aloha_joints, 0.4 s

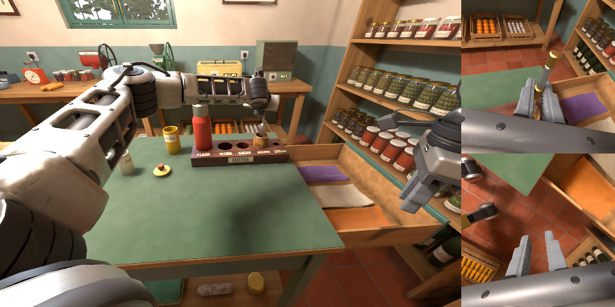R joints 114 24 -107 85 112 -87 -32, 481 -97 981, 0 -2 -100, 100 -2 0, 22. L joints 103 42 -109 76 47 -50 -108, 706 313 1007, 83 22 -51, 25 -97 0, 12. Torso joints 344. Base. Head 35 34. Camera 112 51 1235, 67 48 -57, 58 -81 0
[1.803, 0.724, -1.900, 1.334, 0.812, -0.870, -1.886, 0.11, 1.982, 0.412, -1.864, 1.478, 1.947, -1.514, -0.559, 0.20, 0.344, 0.000, 0.000, 0.000, 0.619, 0.601]

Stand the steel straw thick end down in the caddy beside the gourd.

[1.811, 0.617, -1.885, 1.213, 0.874, -0.878, -1.933, 0.07, 1.983, 0.412, -1.864, 1.478, 1.948, -1.514, -0.558, 0.20, 0.344, 0.000, 0.000, 0.000, 0.619, 0.601]
